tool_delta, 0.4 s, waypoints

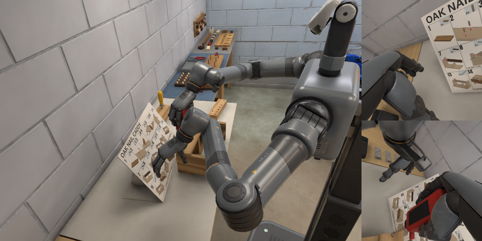R -39 576 822, -9 99 -5, -79 -10 -61, 33, tips -1 18 121, 25 63 123, 6 72 124, -14 68 122. L -94 661 667, 0 100 0, 95 0 31, 96, tips 16 10 123, 29 -102 125, 6 -104 124, -18 -104 121. Base. Camera 892, -5 57 82, 100 8 0

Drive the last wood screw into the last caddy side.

R499499503501501501486t519552478i498475488m500481493r501492498 L501499501500500500499t500500500i500499500m500500500r500500500
